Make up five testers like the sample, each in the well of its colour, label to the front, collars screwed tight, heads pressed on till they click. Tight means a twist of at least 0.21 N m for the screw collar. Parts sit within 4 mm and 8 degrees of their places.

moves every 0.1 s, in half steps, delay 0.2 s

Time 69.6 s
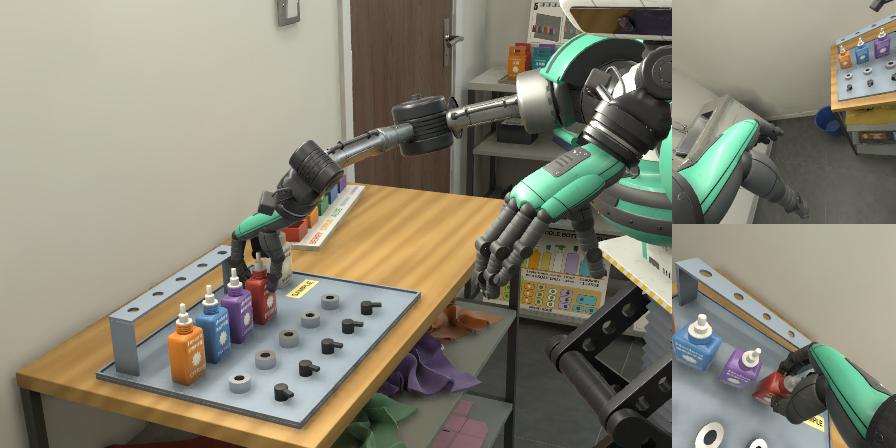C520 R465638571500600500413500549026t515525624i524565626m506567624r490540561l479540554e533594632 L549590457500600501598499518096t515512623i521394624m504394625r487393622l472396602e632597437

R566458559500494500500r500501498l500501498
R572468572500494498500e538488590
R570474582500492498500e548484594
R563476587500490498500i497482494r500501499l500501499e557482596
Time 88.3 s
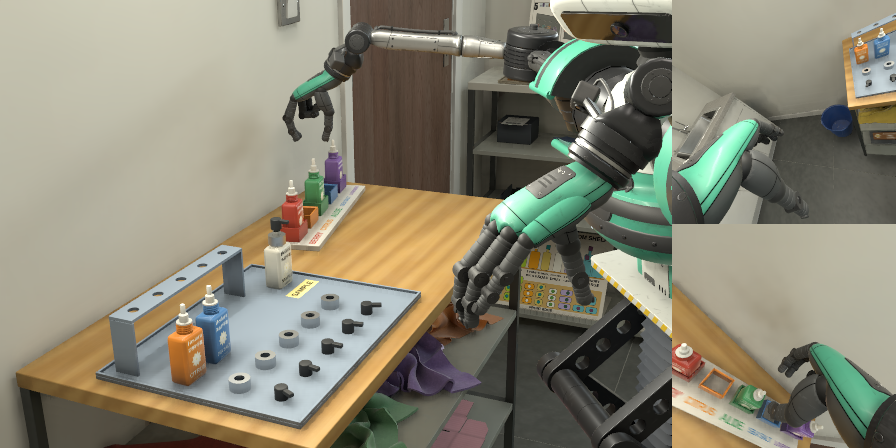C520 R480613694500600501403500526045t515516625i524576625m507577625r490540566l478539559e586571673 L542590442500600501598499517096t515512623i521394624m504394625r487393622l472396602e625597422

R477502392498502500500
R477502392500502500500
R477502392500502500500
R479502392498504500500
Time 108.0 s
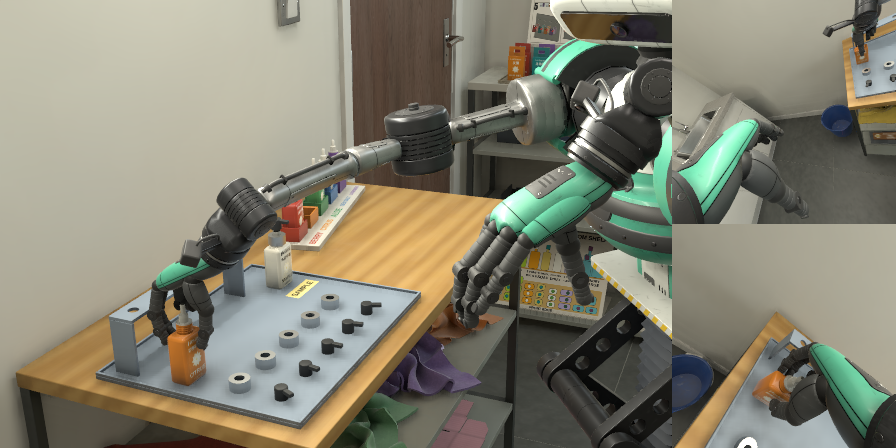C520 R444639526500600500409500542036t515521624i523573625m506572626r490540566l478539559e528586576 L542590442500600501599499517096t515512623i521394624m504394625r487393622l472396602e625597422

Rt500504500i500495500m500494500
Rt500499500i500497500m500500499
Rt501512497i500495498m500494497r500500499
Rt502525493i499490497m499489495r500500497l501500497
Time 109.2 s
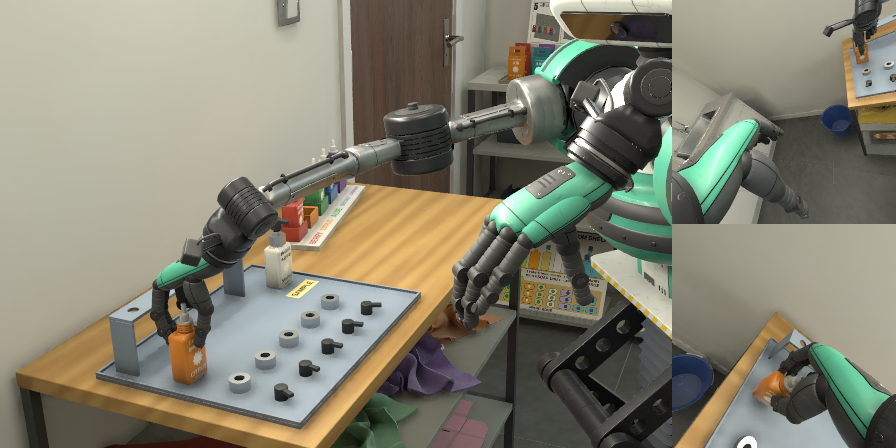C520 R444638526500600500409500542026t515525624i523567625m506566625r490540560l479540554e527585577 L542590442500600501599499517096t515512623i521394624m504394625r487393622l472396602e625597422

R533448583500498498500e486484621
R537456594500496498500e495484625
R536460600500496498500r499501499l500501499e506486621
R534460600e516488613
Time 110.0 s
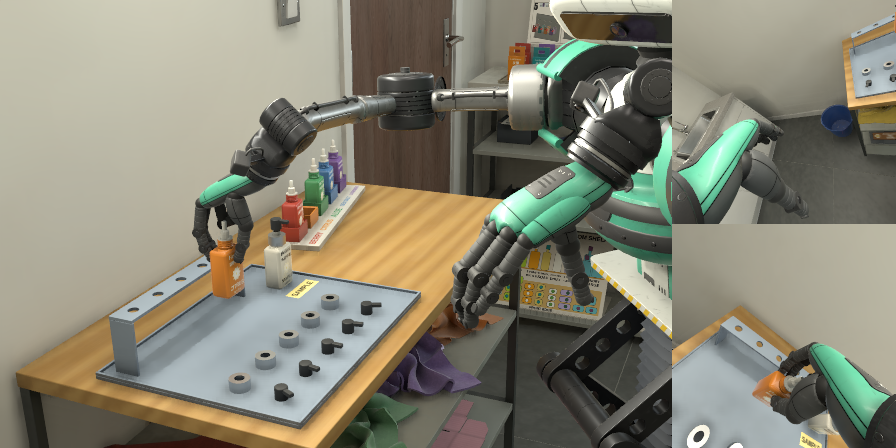C520 R456619558499600500408499539026t515525624i523567625m506566625r490542556l478542551e526580621 L542590442500600501599499517096t515512623i521394624m504394625r487393622l472396602e625597422

R521458604500496498500
R519460603500496498500
R519464603500496498500
R519472605500496498500e559486568
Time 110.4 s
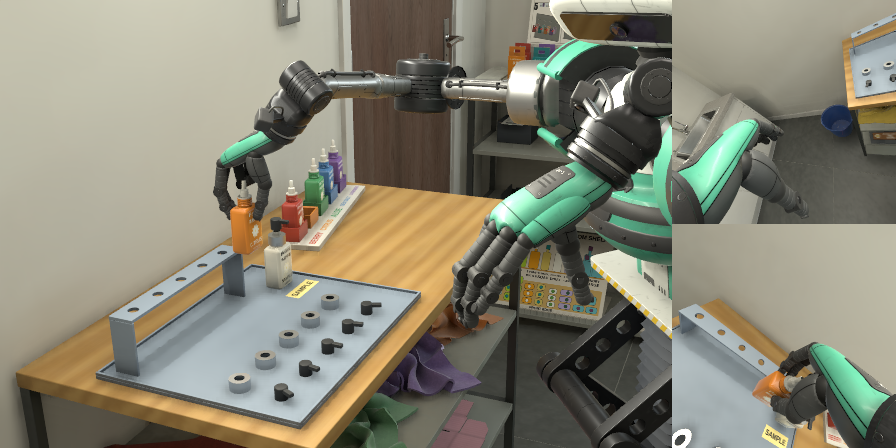C520 R461611580499600500407499536026t515525624i523567625m506566625r490543556l478542551e535578640 L542590442500600501599499517096t515512623i521394624m504394625r487393622l472396602e625597422

R518484609500496498500
R518494609500496500500
R516498609500496500500
R516498611
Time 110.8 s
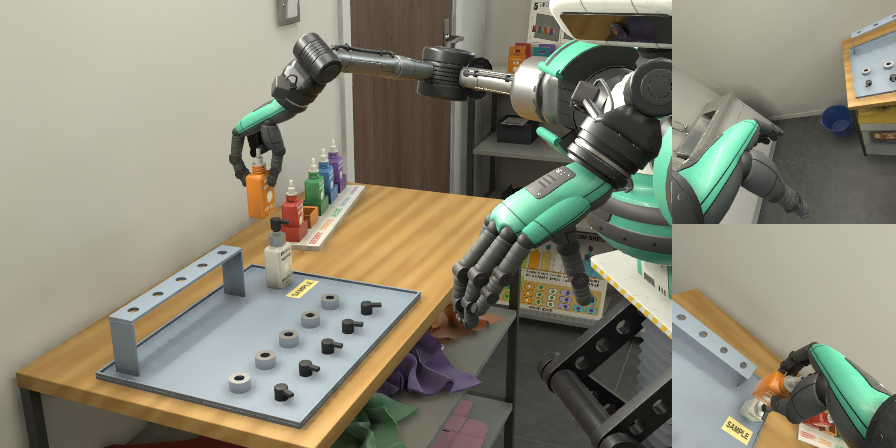C520 R465605603500600500406500533026t515525624i523567625m506566625r490543556l478542551e547576655 L542590442500600501599499517096t515512623i521394624m504394625r487393622l472396602e625597422

R516500611500496498500
R516500609t502532488m500484494
R516500609502496500500
R516500611
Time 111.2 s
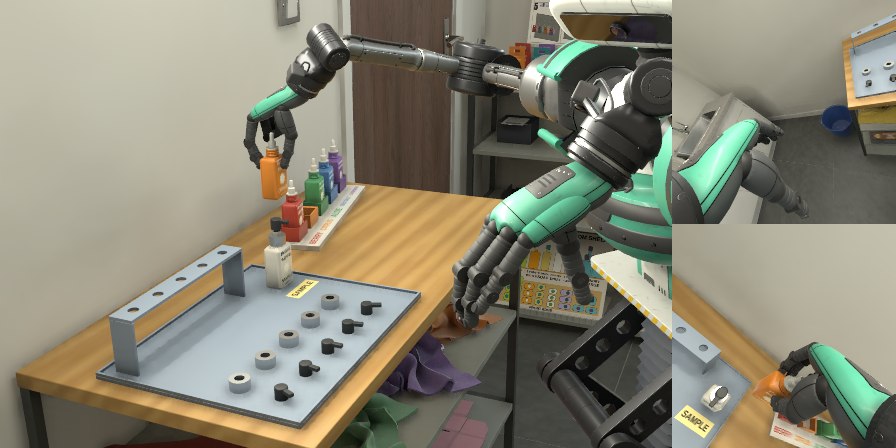C520 R468605626500600499405500531026t515525624i523567625m506566625r490543556l478542551e561576665 L542590442500600501599499517096t515512623i521394624m504394625r487393622l472396602e625597422

R518498611500498500500
R518500609500496500500
R519500607
R519506605500498500500
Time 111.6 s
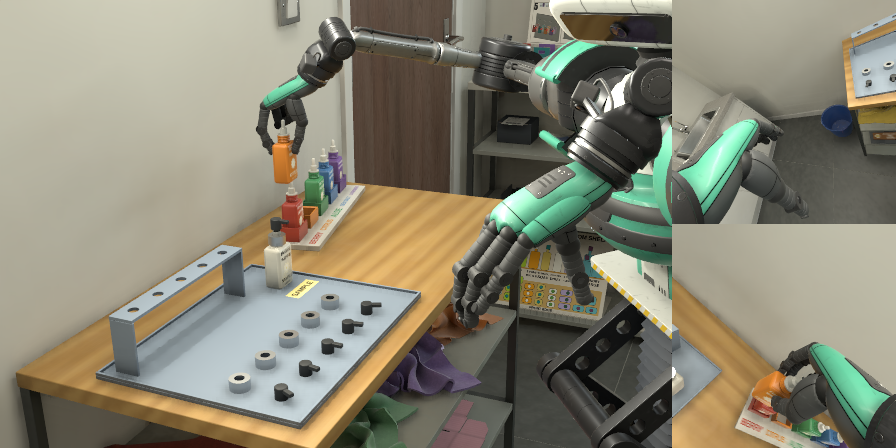C520 R471605650500600500404500528026t514526624i523567625m506566626r490543556l478542551e574575670 L542590442500600501599499517096t515512623i521394624m504394625r487393622l472396602e625597422

R520528591500498500500
R517552572500498500500
R510576543500498500500
R503586517500498500500
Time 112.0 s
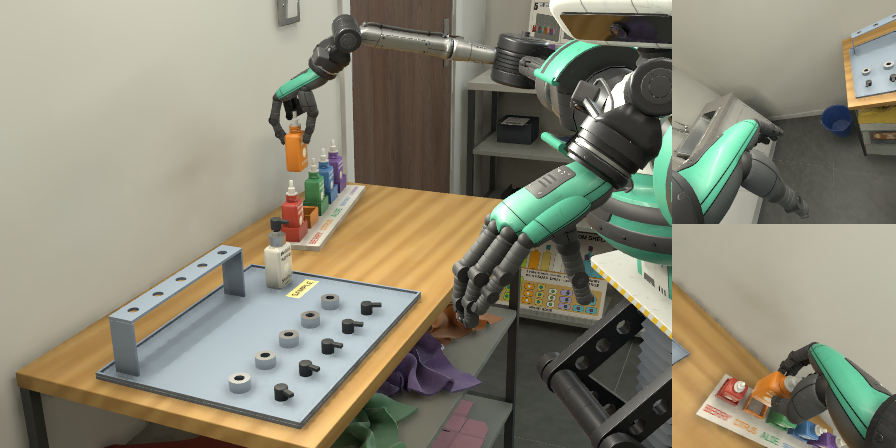C520 R475608671500600500403500526026t514526624i523567625m506566626r490543556l478542551e582574672 L542590442500600501599499517096t515512623i521394624m504394625r487393622l472396602e625597422

R502574502
R500552498
R502526498
hold
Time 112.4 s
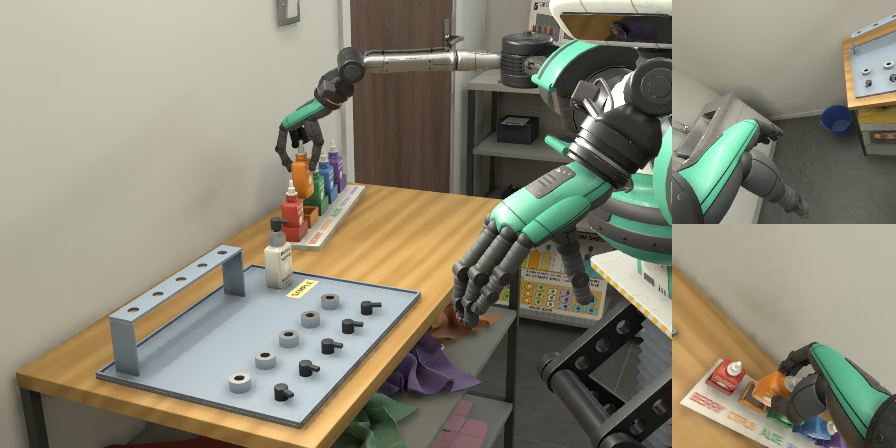C520 R476624677501600500403501525026t514526624i523567625m506566626r490543556l478542551e585574673 L542590442500600501598499517096t515512623i521394624m504394625r487393622l472396602e625597422

R500498500
hold
R500500500
R500512502500498500500
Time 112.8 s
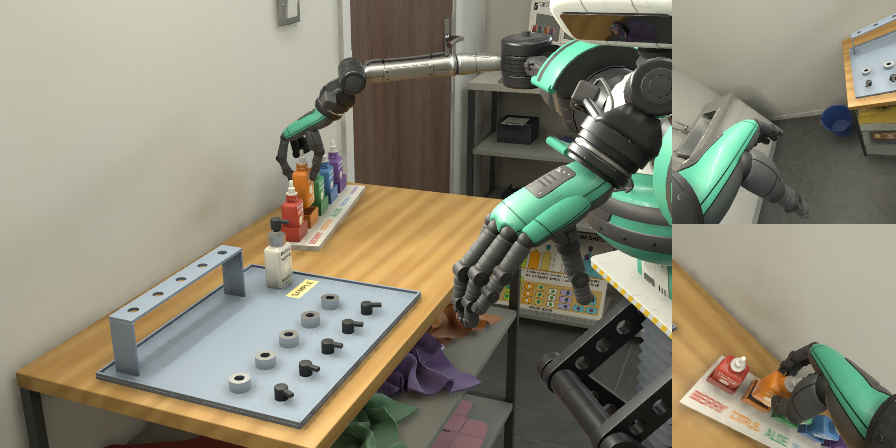C520 R476628677500600500403500525026t514526624i523567625m506566626r490543556l478542551e585574673 L542590442500600501599500517096t515512623i521394624m504394625r487393622l472396602e625597422

R500524502500496500500
R500532502
R502534500
R502532500t504531488m499483493
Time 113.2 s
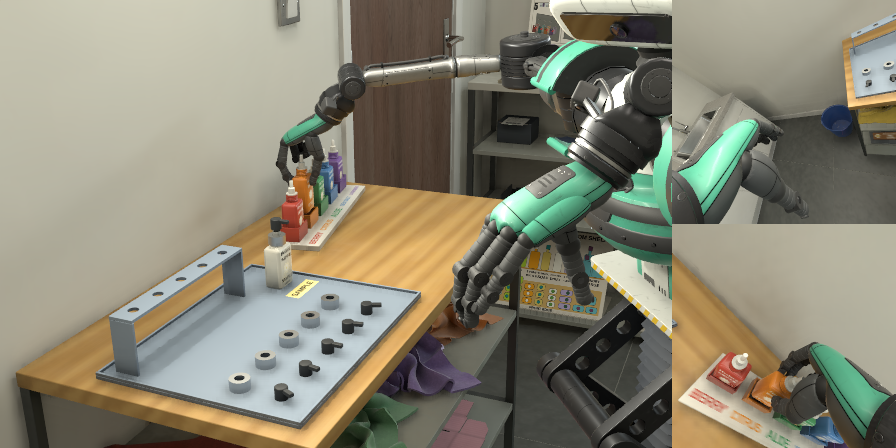C520 R476631677500600500403500523026t514526624i523567625m506566626r490543556l478542551e584575673 L542590442500600501599499517096t515512623i521394624m504394625r487393622l472396602e625597422

R502526500
R500516500
hold
hold
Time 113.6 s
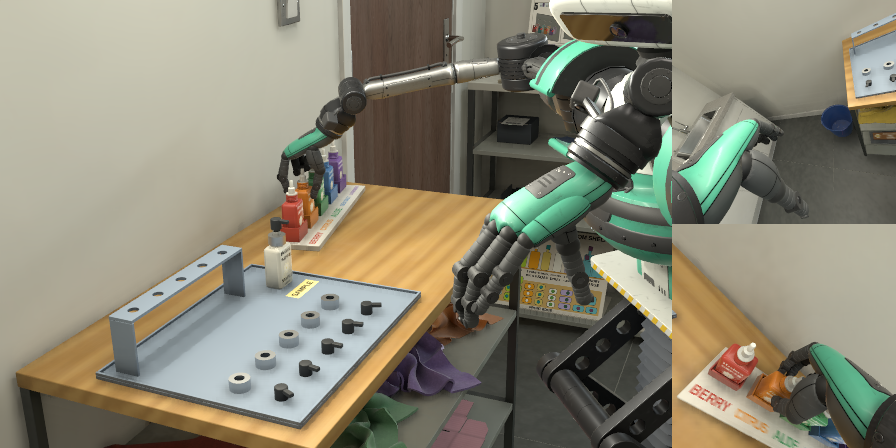C520 R476638677500600500403500523026t515526624i523567625m506566626r490543556l478542551e584575673 L542590442500600501599499517096t515512623i521394624m504394625r487393622l472396602e625597422

hold
Rt503524492i498488496m500487495
R500500500t501508498i499496499m500496499
Rt500499500i500501500m500501500
R500496500t500499500
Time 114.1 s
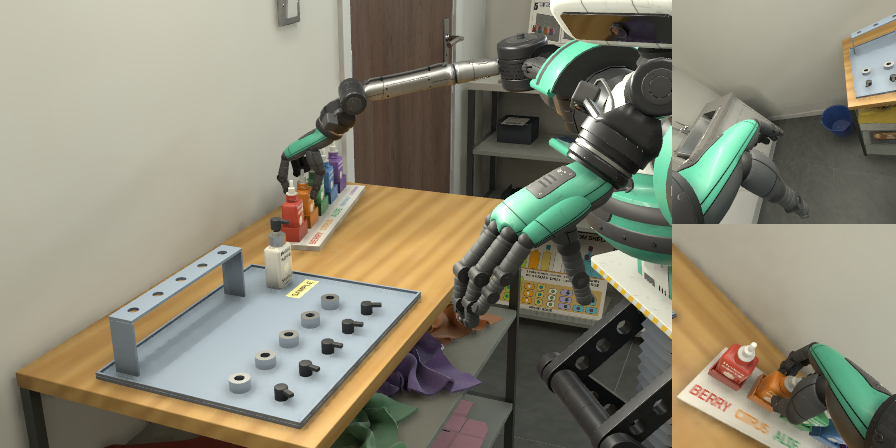C520 R476638677500600500403500523026t515525624i523567625m506566625r490543556l478542551e584575673 L542590442500600501599499517096t515512623i521394624m504394625r487393622l472396602e625597422

R500480500t500499500i500502500m500502500
R500460498t500499500i500503500m500502500
R501434486500496500500t500496500i500506500m500506500r500499501l500499501
R498420469500492500500t500493500i500508500m500509500r500499502l500500503
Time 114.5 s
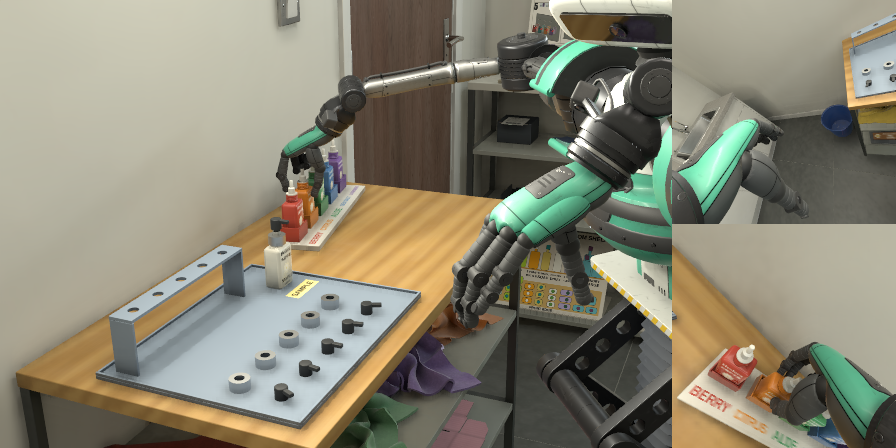C520 R476635677500600500403500523031t515522624i523569625m506568626r490543556l478542551e584575673 L542590442500600501599499517096t515512623i521394624m504394625r487393622l472396602e625597422

R493428440500486500500t500495500i500505500m500507500r500498506l500499503
R490448411500482500500r500499504l501497504
R489472394500480500500r500499507l501498505
R490488388500480500500t501500500i501501500r500499505l500500503
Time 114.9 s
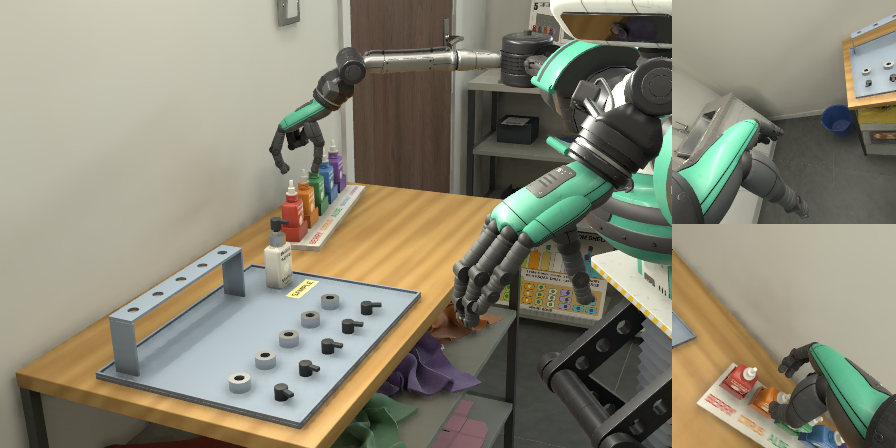C520 R475621668500600500401500516044t514517624i523576625m506577626r490541560l478541554e585574673 L542590442500600501598500517096t515512623i521394624m504394625r487393622l472396602e625597422

R489496386498478500500r500499503l500501503
R490498388498476500500r500500502l500500502
R490498388500476500500r500500501
R491498386500476500500e454508487
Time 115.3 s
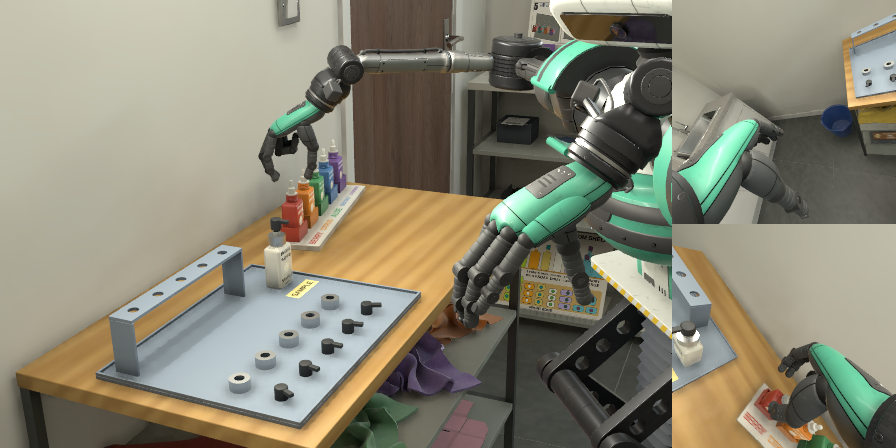C520 R473618644500600500400500500045t515517624i524577625m506577626r490540565l478540558e579575672 L542590442500600501598499517096t515512623i521394624m504394625r487393622l472396602e625597422

R489498386498476500500e448502484
R489498386498476500500
R491500386500476500500
R490502388500476500500
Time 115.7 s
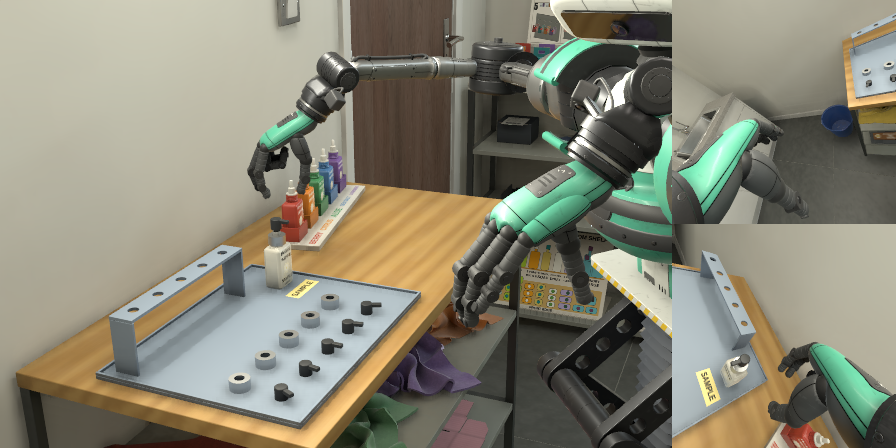C520 R471618620500600500402500483045t515517624i524577625m506577626r490540566l478539559e570577669 L542590442500600501598500517096t515512623i521394624m504394625r487393622l472396602e625597422

R490508388500478500500
R490516390500480500500
R490526390498482500500e443508459
R491532393498484502500
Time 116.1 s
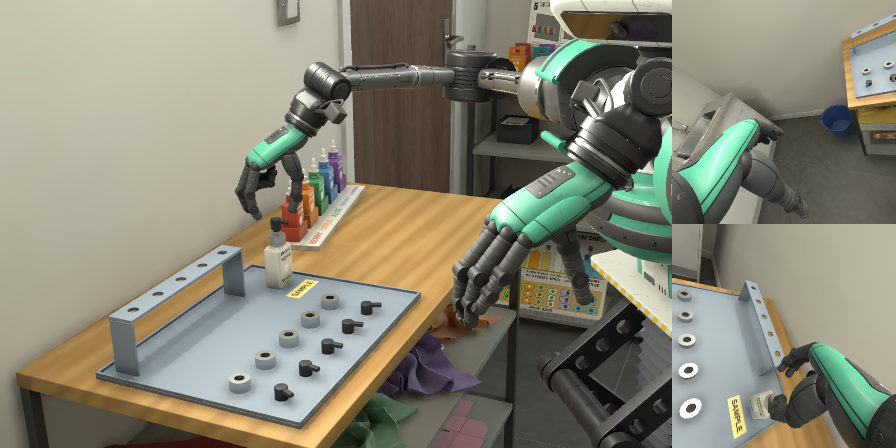C520 R469619596500600500406500466045t515517624i524577625m506577626r490540566l478539559e557579662 L542590442500600501598499517096t515512623i521394624m504394625r487393622l472396602e625597422

R491534395500490502500
R491536393
R491536393
R491534393e448514429
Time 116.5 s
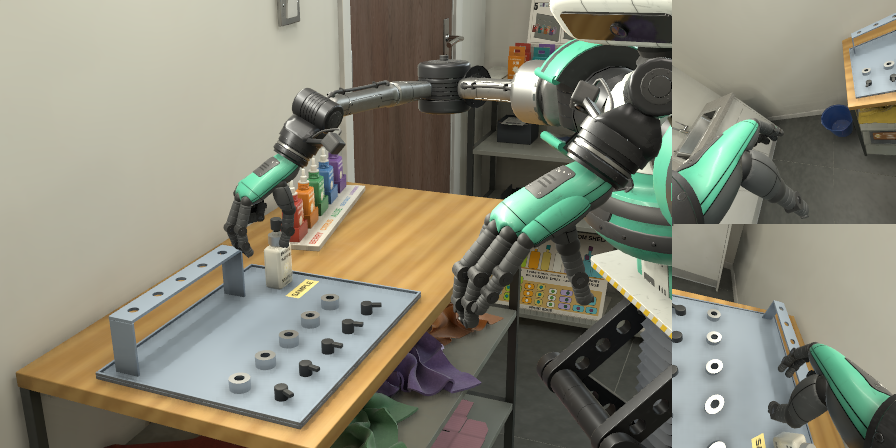C520 R467626573500600500410500457045t515517624i524577625m506577626r490540566l478539559e544581652 L542590442500600501598499517096t515512623i521394624m504394625r487393622l472396602e625597422

R491534395e451514422
R489534394e457518417
R491536393e462518411
R491538395e468516411
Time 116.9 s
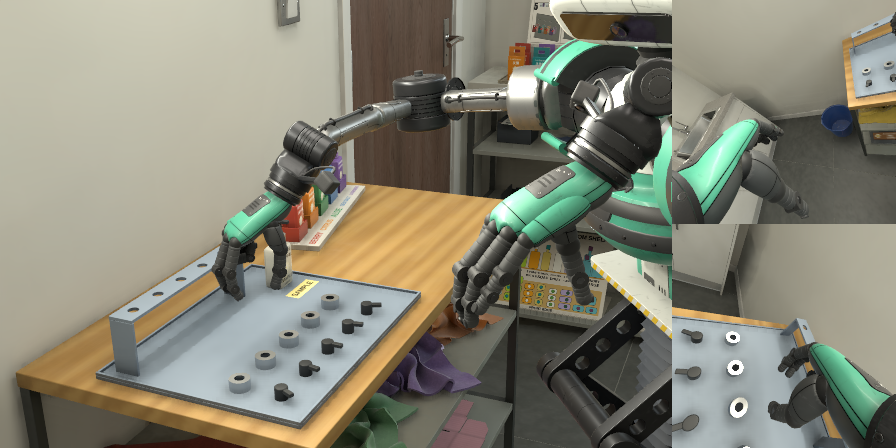C520 R465633550500600500410500457045t515517624i524577625m506577626r490540566l478539559e533585636 L542590442500600501598500517096t515512623i521394624m504394625r487393622l472396602e625597422

R490534399500498502500e474516410
R491534407e484516414
R493530428
R497524453
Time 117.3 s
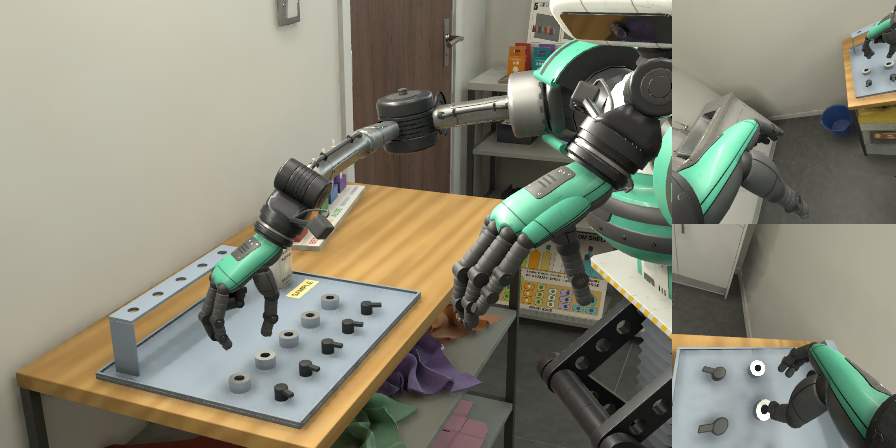C520 R464641528501600500410501456045t515517624i524577625m506577626r490540566l478539559e526588617 L542590442500600501599499517096t515512623i521394624m504394625r487393622l472396602e625597422

R498516479
hold
hold
hold
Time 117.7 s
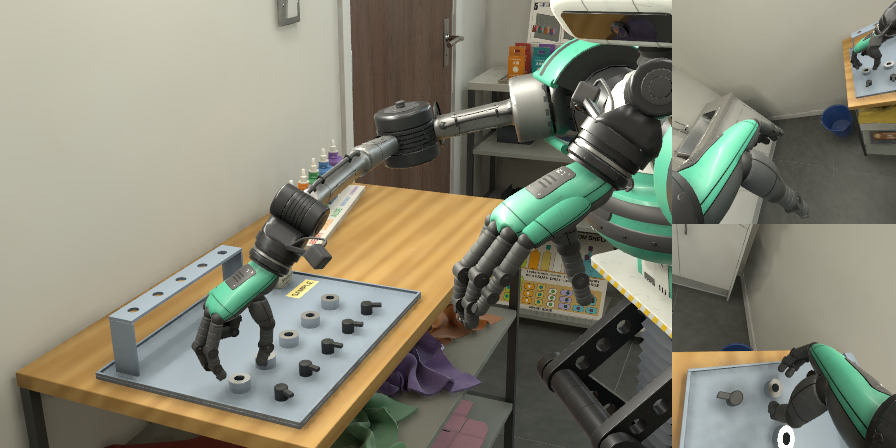C520 R463646519500600500410500457045t515517624i524577625m506577626r490540566l478539559e525591605 L542590442500600501599499517096t515512623i521394624m504394625r487393622l472396602e625597422

R500510500t500501500m500499499
R500522500i500499500
R500528500
R498526500
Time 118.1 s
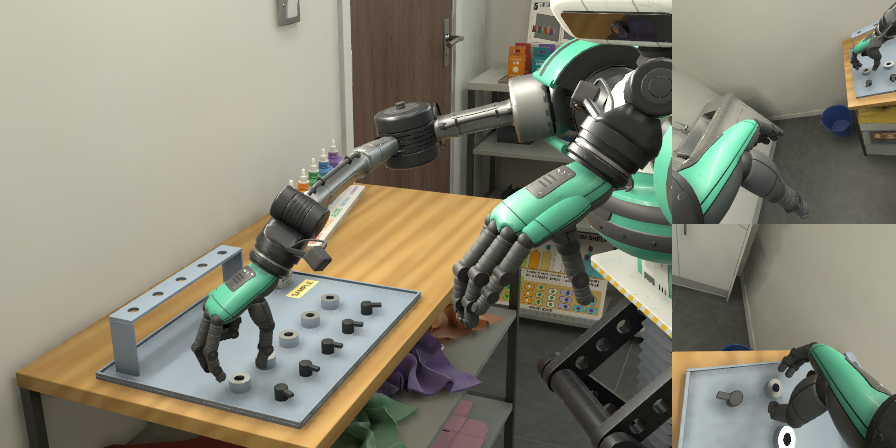C520 R463647519500600500410500457044t515517624i524577625m506576625r490540566l478539559e525591605 L542590442500600501599499517096t515512623i521394624m504394625r487393622l472396602e625597422

R500516500
hold
hold
hold
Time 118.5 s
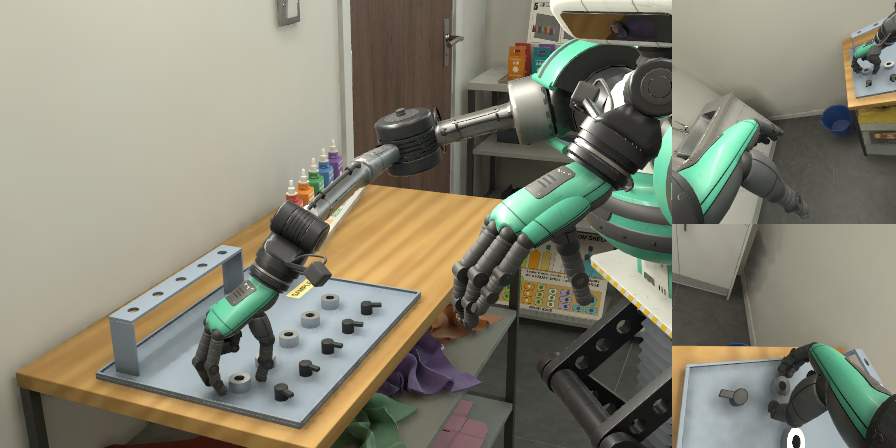C520 R462652519500600500410500457043t515517624i524576625m506576625r490540566l478539559e525594605 L542590442500600501599499517096t515512623i521394624m504394625r487393622l472396602e625597422

R498498500t500505500i500495500m500496500
hold
Ri500495500m500496500
Rt500504500i500495500m500496500
Ri500495500m500496500
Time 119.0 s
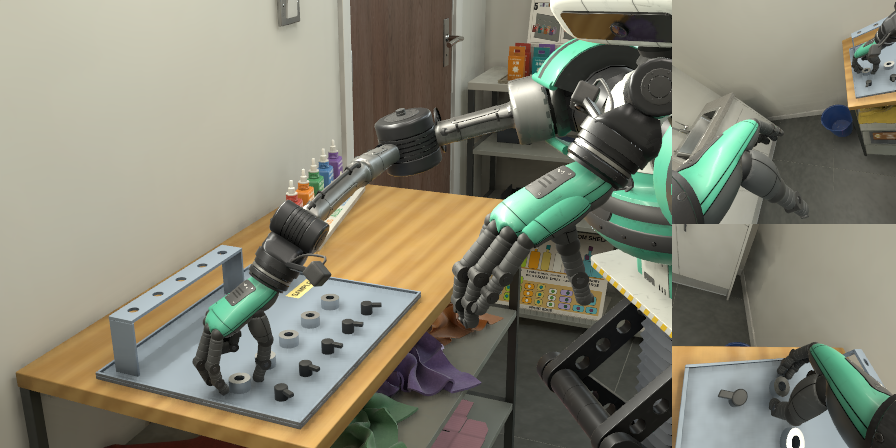C520 R462651519500600500410500457035t515521624i524572625m506572625r490540566l478539559e525594604 L542590442500600501599499517096t515512623i521394624m504394625r487393622l472396602e625597422

Rt500503500i500495500m500496500
Rt500504500i500495500m500496500
Ri500495500m500496500
Rt500504500i500495500m500496500
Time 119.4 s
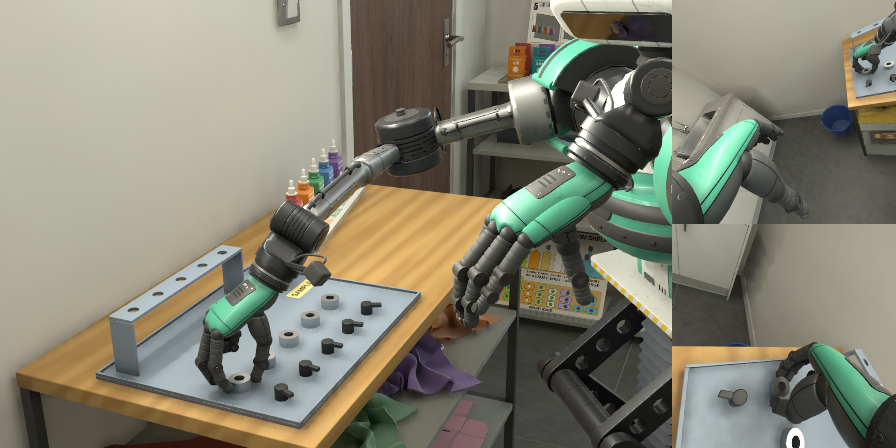C520 R462651519500600500410500457027t515525624i524566625m506568625r490540566l478539559e525594604 L542590442500600501599499517096t515512623i521394624m504394625r487393622l472396602e625597422

Rt500501500i499499500m500501500
Rt500506499i499498499m500499500r500500499
Rt501511497i499496498m500497498r500500497l501500497
Rt501514496i499493498m500494498
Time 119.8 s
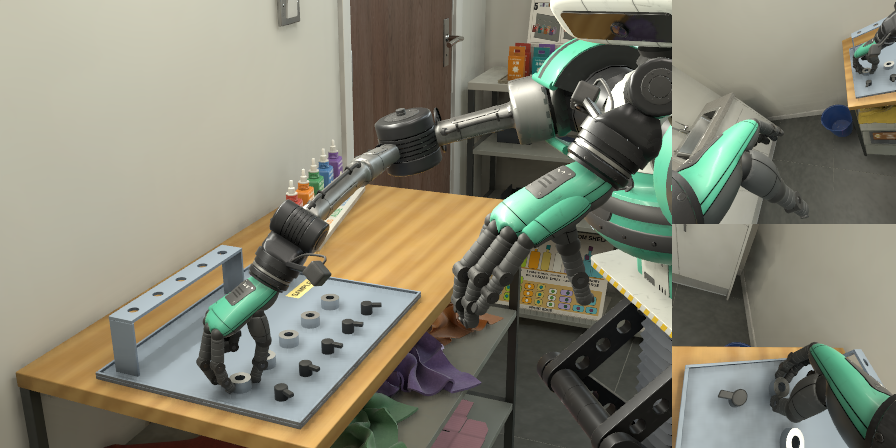C520 R462651519500600500410500457025t515525625i524564626m506566625r490540566l478539559e525594604 L542590442500600501599499517096t515512623i521394624m504394625r487393622l472396602e625597422

R500498502r500500497
R501484504t501512497i499492498m500494498r500500497l501500498
R502466513r500500497l501500498
R502452535500496500500r500500497l500500498
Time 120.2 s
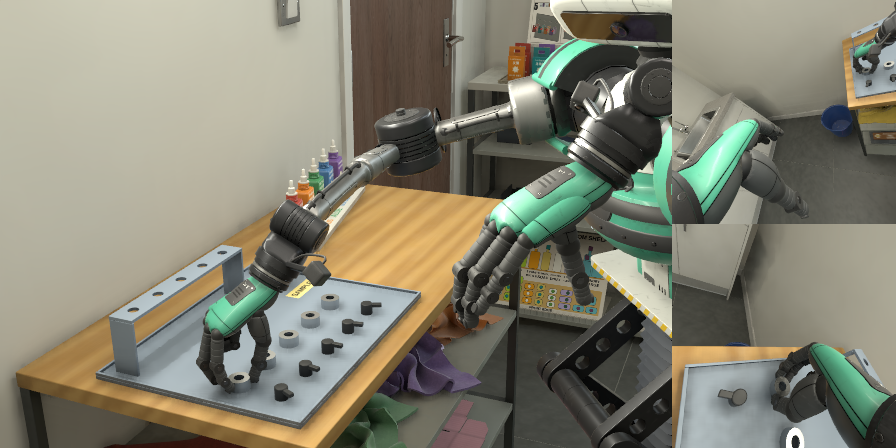C520 R462651519500600500410500457022t515528624i524564626m506566625r490540563l479539557e525594605 L542590442500600501599499517096t515512623i521394624m504394625r487393622l472396602e625597422

R505448562500492500500r500500497l500500498e504472566
R507452585500490500500e513474586
R506458597500488498500r500501497l500501498e521480593
R508464601500488498500e528486591
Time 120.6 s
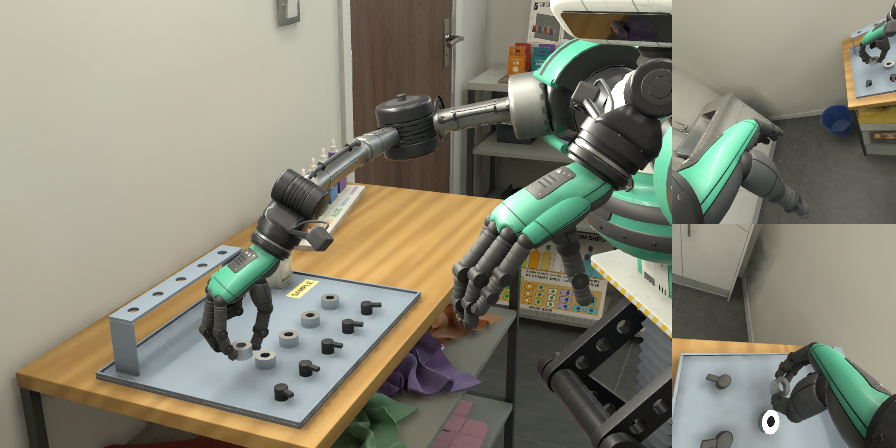C520 R463641528499600500412499453022t515527624i524564625m507566625r491540559l479539554e525590613 L542590442500600501599499517096t515512623i521394624m504394625r487393622l472396602e625597422

R508464601500486498500e535482588
R508462601500484498500r499501499l500501499e540480583
R507462603500484498500e543482577
R507464603500484498500e548488572
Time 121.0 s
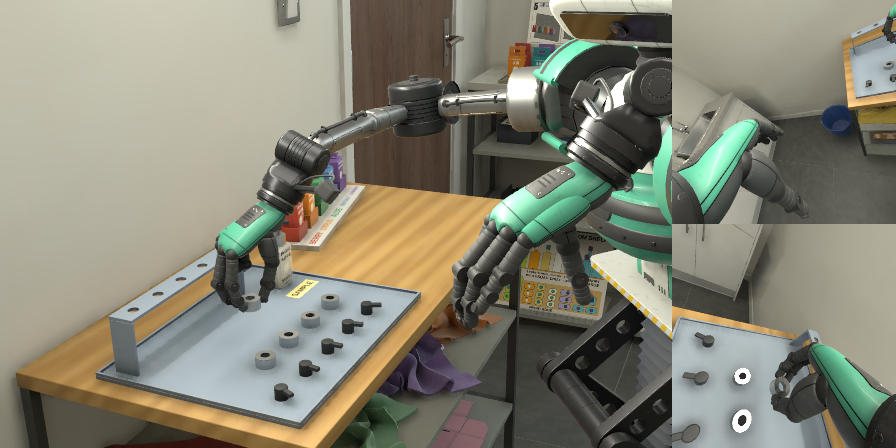C520 R464633549499600500416500445022t515527624i524564625m507566625r491541557l479540552e531586632 L542590442500600501599499517096t515512623i521394624m504394625r487393622l472396602e625597422

R507464603500484500500t502512497r500502499l500501499e549486566
R507464603500484498500e548482558
R508464601500482498500
R508462601500482498500
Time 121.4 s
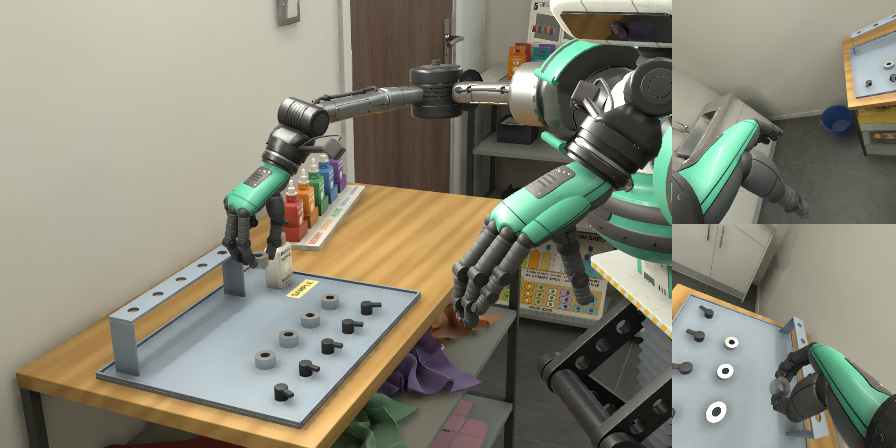C520 R466626571499600500423499436022t515527624i524564625m507566625r490542556l478542551e541582648 L542590442500600501599499517096t515512623i521394624m504394625r487393622l472396602e625597422

R507466603500484498500
R507470605500484500500
R507478605500484500500
R509484607500484498500
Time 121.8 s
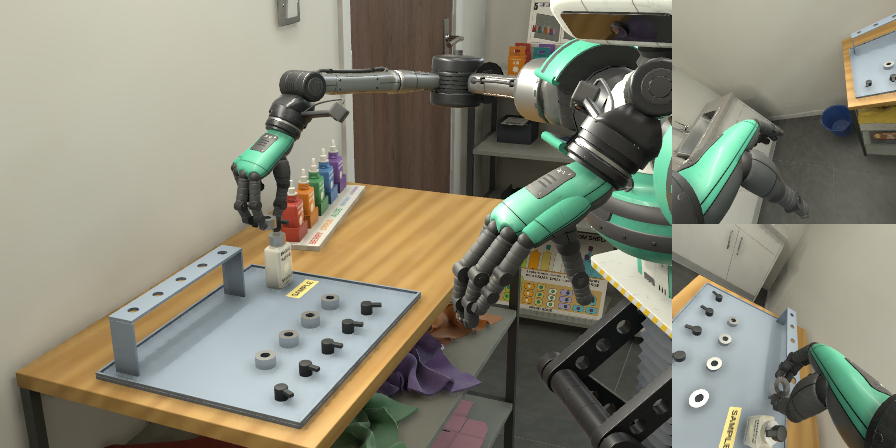C520 R468618593500600500432500427022t515527624i524564625m507565625r490543556l478542551e551580658 L542590442500600501599499517096t515512623i521394624m504394625r487393622l472396602e625597422

R509486607500484498500
R509486607500484498500
R509486605500484498500
R509484605500484500500
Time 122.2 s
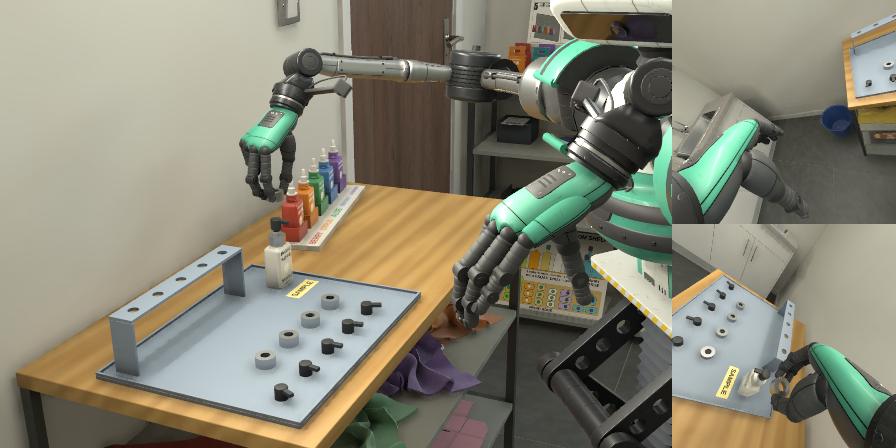C520 R469615616500600500441500419022t515527624i524564625m507565625r490543556l478542551e559579663 L542590442500600501599499517096t515512623i521394624m504394625r487393622l472396602e625597422

R507486605500486500500
R507486607500488498500
R507490603502488498500e493492495
R507508593502490500500e489492496
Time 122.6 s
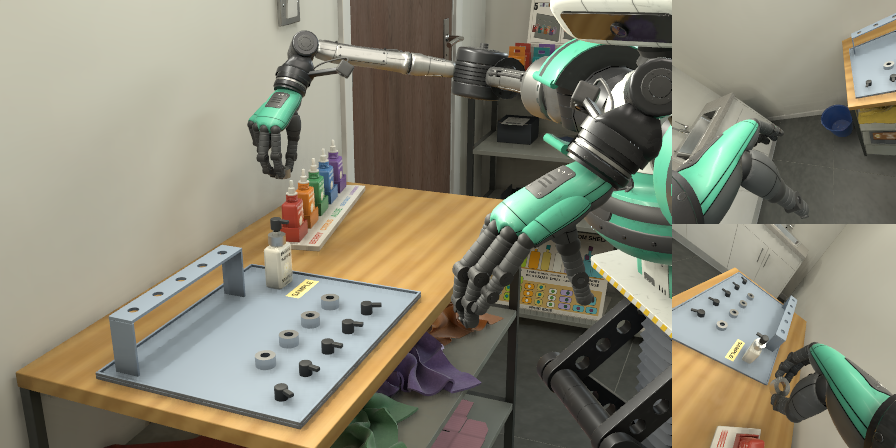C520 R471612638500600499450499413022t515527624i524564625m507565625r490543556l478542551e562578665 L542590442500600501599500517096t515512623i521394624m504394625r487393622l472396602e625597422

R508528579502492500500
R505540552
R501536527
R500524510
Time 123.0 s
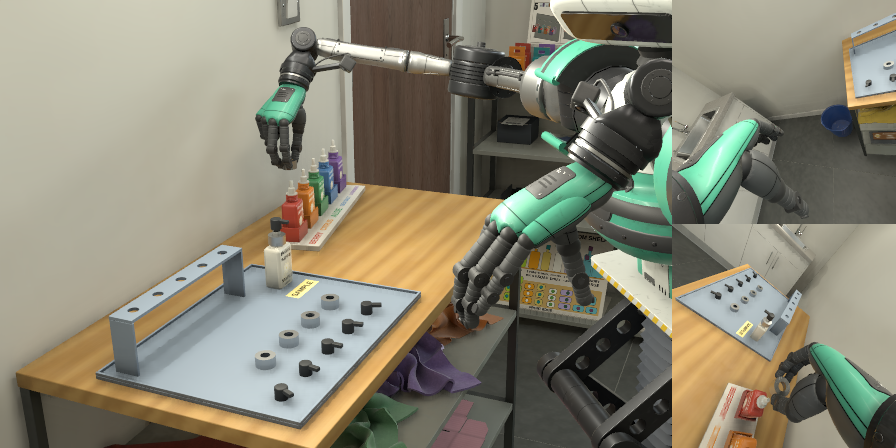C520 R472615657500600499456499410022t515527624i524564625m507565625r490543556l478542551e560578664 L542590442500600501599499517096t515512623i521394624m504394625r487393622l472396602e625597422

hold
hold
hold
R500512498
R500524498
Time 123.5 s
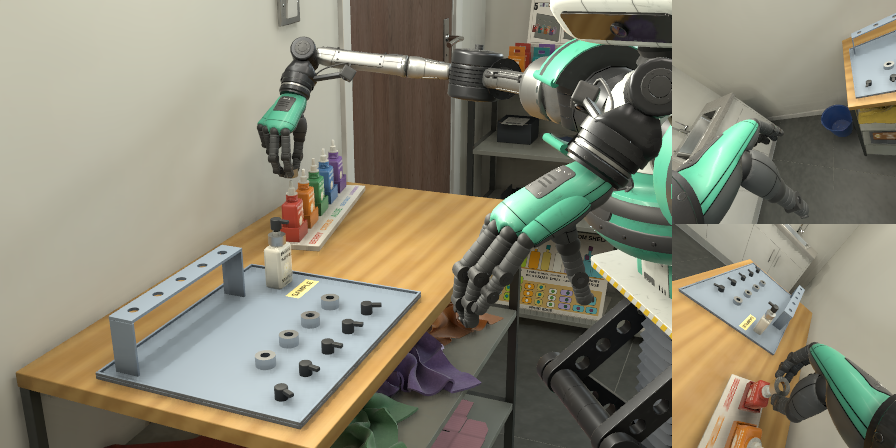C520 R472619659500600500457500410022t515527624i524564625m507565625r490543556l478542551e560579664 L542590442500600501599499517096t515512623i521394624m504394625r487393622l472396602e625597422

R500532498
R500532498
R500532498
R500526500
